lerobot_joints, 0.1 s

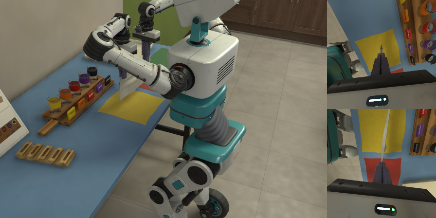R joints 130 23 -109 106 -54 80 -17, 375 -64 175, 0 -1 -100, 100 1 0, 2. L joints 128 35 -106 112 121 -86 -18, 372 126 175, -1 0 -100, 100 1 -1, 2. Torso joints 285. Base. Camera -526 1285 961, 42 -72 -55, -85 -53 4
{"right_j1.pos": 130.5, "right_j2.pos": 22.7, "right_j3.pos": -109.0, "right_j4.pos": 106.3, "right_j5.pos": -54.5, "right_j6.pos": 80.1, "right_j7.pos": -16.7, "right_grip.pos": 2, "left_j1.pos": 127.7, "left_j2.pos": 35.5, "left_j3.pos": -106.1, "left_j4.pos": 112.5, "left_j5.pos": 121.0, "left_j6.pos": -85.6, "left_j7.pos": -18.3, "left_grip.pos": 2, "t1.pos": 285.4, "forward.pos": 0.0, "left.pos": 0.0, "turn_left.pos": 0.0}

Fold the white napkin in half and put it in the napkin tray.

{"right_j1.pos": 130.5, "right_j2.pos": 22.6, "right_j3.pos": -109.0, "right_j4.pos": 106.2, "right_j5.pos": -54.5, "right_j6.pos": 80.2, "right_j7.pos": -16.7, "right_grip.pos": 3, "left_j1.pos": 127.7, "left_j2.pos": 35.5, "left_j3.pos": -106.1, "left_j4.pos": 112.4, "left_j5.pos": 120.9, "left_j6.pos": -85.5, "left_j7.pos": -18.4, "left_grip.pos": 3, "t1.pos": 285.4, "forward.pos": -5.5, "left.pos": 0.5, "turn_left.pos": -6.9}
